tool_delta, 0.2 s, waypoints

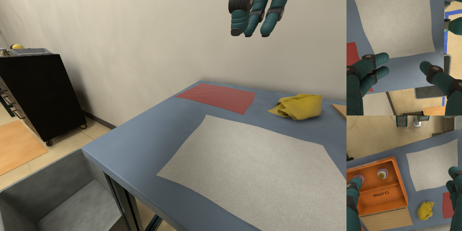R 189 -140 -18, 0 100 0, -71 0 71, 126, tips 0 -75 146, 12 74 147, -12 74 147. L 98 -23 198, 1 100 1, -72 1 -69, 46, tips 0 32 146, 12 -31 147, -12 -31 146. Base. Head 45 30. Camera 202, 0 50 87, 100 0 0

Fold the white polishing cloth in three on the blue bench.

R500500500500500500500 L500500500500500500499t500500500i500499500m500500500 B486501551
